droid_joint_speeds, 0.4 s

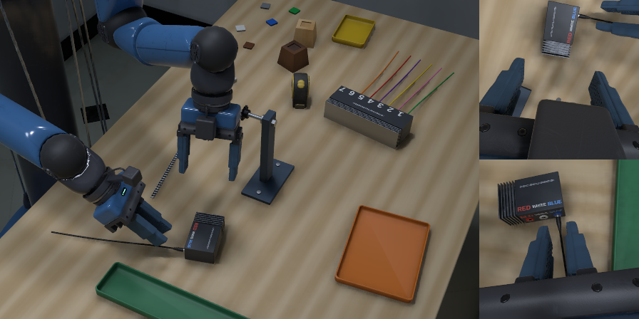R joints -43 14 71 22 -45 148, 468 222 54, 30 64 -71, 90 -43 0, 20. L joints 25 -4 120 13 -106 -46, 418 323 149, 25 -12 -96, -43 -90 0, 80. Torso joints 756. Base. Camera 1295 164 1025, -70 17 -69, 23 97 1

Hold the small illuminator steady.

[-0.01, 0.07, -0.22, 0.07, 0.14, -0.09, 0.79, -0.06, -0.07, -0.58, -0.02, 0.66, -0.06, 0.15, 0.000, 0.000, 0.000, 0.000]
